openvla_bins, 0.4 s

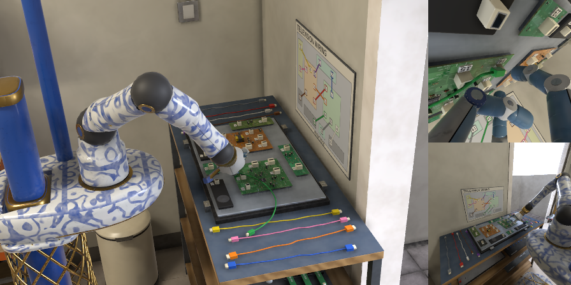R 68 72 1884, 20 19 96, -21 -95 23, 36, tips 0 28 103, 21 13 147, -21 12 147. Base. Camera 1053, -6 -87 -49

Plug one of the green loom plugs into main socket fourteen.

129 140 135 131 131 121 64 128 128 128 128 128 128 128 128 128 128 128 128
